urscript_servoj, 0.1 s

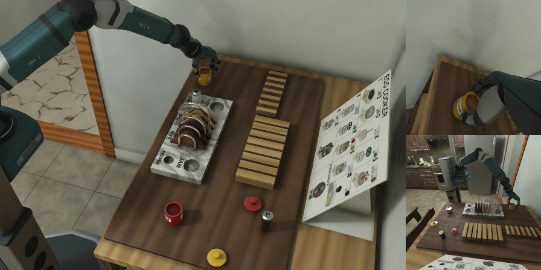R joints 36 59 70 14 0, 654 -413 59, 0 0 -100, 81 -59 0, 43, tips 15 17 124, 21 75 125, 4 74 126. Torso joints 715. Base. Camera -528 -807 1066, 64 22 -73, 32 -95 0
servoj([0.6283, 1.0315, 1.2158, 0.2491, -0.0029])
rq_move(141)
set_thumb([0.015, 0.017, 0.124])
set_index([0.021, 0.075, 0.125])
set_middle([0.004, 0.074, 0.126])
set_torso([0.715])
set_base([0.000, 0.000, 0.0000])

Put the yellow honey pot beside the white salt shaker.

servoj([0.6386, 0.9991, 1.2415, 0.2556, 0.0029])
rq_move(182)
set_thumb([0.016, 0.025, 0.124])
set_index([0.021, 0.070, 0.124])
set_middle([0.004, 0.070, 0.125])
set_base([0.000, 0.000, 0.0004])
